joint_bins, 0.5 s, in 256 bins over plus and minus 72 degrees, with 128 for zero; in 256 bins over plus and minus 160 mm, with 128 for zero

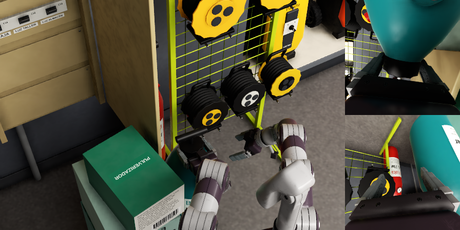R joints 31 82 6 59 -111 -47 48, 596 -337 469, 49 50 -71, -71 71 1, 94. L joints -44 52 23 84 47 -59 -16, 573 -118 642, 96 -6 -28, 7 100 1, 92. Torso joints 419. Camera -488 491 2363, 56 -28 -78, -47 -88 -2

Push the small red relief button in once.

128 128 128 128 128 128 128 255 122 94 125 151 135 138 115 222 128
